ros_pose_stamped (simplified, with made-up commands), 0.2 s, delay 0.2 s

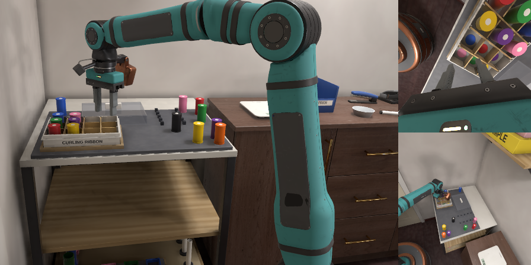R 666 305 127, 0 1 -100, 85 52 0, 50. Camera -419 592 481, 81 -47 -35, -48 -88 6
pose: {position: {x: 0.6658, y: 0.3050, z: 0.1274}, orientation: {x: -0.489, y: -0.872, z: -0.002, w: 0.002}}
gripper: {position: 0.0502}

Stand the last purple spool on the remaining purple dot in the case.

pose: {position: {x: 0.6428, y: 0.1878, z: 0.1260}, orientation: {x: -0.469, y: -0.883, z: -0.001, w: 0.000}}
